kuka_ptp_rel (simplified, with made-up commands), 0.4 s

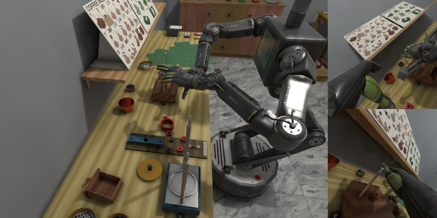R joints 85 -4 -114 79 27 -104 123, 574 4 119, 49 -28 -83, 70 -43 56, 25, tips 60 101 76, 24 135 106, 4 146 109, -17 137 105, -35 97 103. L joints 44 69 -45 122 49 -37 31, 511 216 220, 44 -24 -87, -76 41 -50, 96, tips 15 12 123, 21 -106 124, 4 -106 125, -13 -107 122, -28 -104 102. Torso joints 360. Base. Camera 456 976 760, 10 -74 -66, -99 -14 0

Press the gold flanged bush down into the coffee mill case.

R: PTP_REL {A1 -0.03, A2 -0.42, A3 0.00, A4 -0.21, A5 0.04, A6 -0.42, A7 -0.14}
R: GRIP(0.0)
R: SET_thumb({thumb_x -38.0, thumb_y -49.0, thumb_z 3.4})
R: SET_index({index_x -3.8, index_y -71.1, index_z 9.5})
R: SET_middle({middle_x 2.0, middle_y -88.9, middle_z -36.3})
R: SET_ring({ring_x 6.7, ring_y -91.7, ring_z -39.0})
R: SET_little({little_x 15.1, little_y -72.6, little_z -31.0})
L: PTP_REL {A1 -0.31, A2 0.64, A3 0.12, A4 0.13, A5 0.27, A6 0.65, A7 -0.01}
SET_base({forward 0.7, left -0.7, turn_left -0.14})
